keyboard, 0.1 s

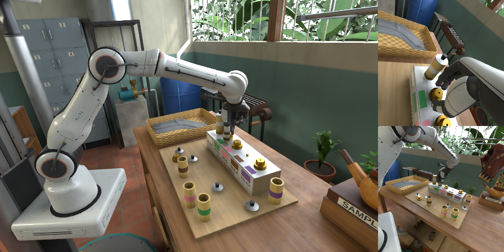R 153 431 847, -6 100 2, 32 0 95, 40, tips 21 36 177, 34 97 179, 9 97 178, -14 57 94, -30 56 84. Base. Camera 568, -3 42 91, 100 7 0

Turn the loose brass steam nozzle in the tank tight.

> x2 thumb 1 3 0 index 0 -4 0 middle 1 -2 0
